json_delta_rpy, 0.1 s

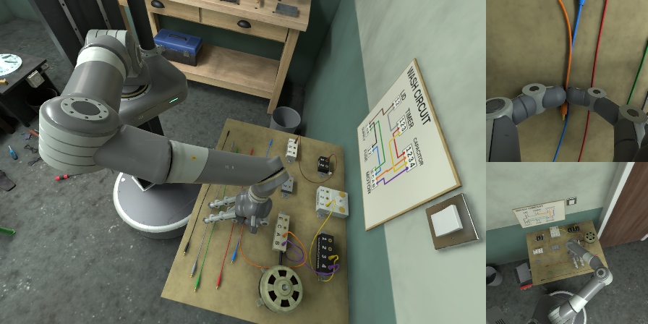R 599 27 6, 1 -20 -98, -82 -57 11, 0, tips 0 -14 158, 30 125 157, 0 8 160, -30 122 160. Base. Camera 706 -200 760, -31 45 -84, 71 70 11

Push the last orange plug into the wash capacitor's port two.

{"arm": {"position": {"x": 0.2, "y": 0.0, "z": 0.5}, "thumb": {"thumb_x": 0.0, "thumb_y": 2.6, "thumb_z": -1.0}, "index": {"index_x": 0.0, "index_y": -2.0, "index_z": 2.1}, "middle": {"middle_x": 0.0, "middle_y": -0.8, "middle_z": -1.4}, "ring": {"ring_x": 0.0, "ring_y": -1.7, "ring_z": 0.8}}}
